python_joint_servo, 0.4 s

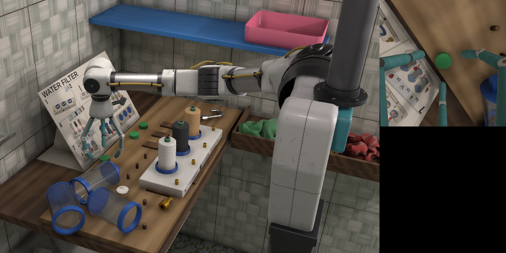R joints 59 35 -58 60 61 -88 -102, 682 -380 836, 0 0 -100, -50 87 0, 78, tips 0 -45 199, 40 23 200, -40 23 200. Torso joints 430. Base. Camera -22 760 1702, 29 -82 -50, -93 -36 5
arm.servo_j([1.025, 0.608, -1.004, 1.046, 1.073, -1.529, -1.773])
arm.gripper.move(0.078)
arm.move_thumb(0.000, -0.045, 0.199)
arm.move_index(0.040, 0.023, 0.200)
arm.move_middle(-0.040, 0.023, 0.200)
torso.move(0.430)
base.move(0.000, 0.000, 0.000)

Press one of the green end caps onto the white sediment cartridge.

arm.servo_j([1.013, 0.595, -1.004, 1.093, 1.062, -1.543, -1.720])
arm.move_thumb(0.000, -0.046, 0.200)
arm.move_index(0.040, 0.023, 0.199)
base.move(0.001, -0.021, 0.000)
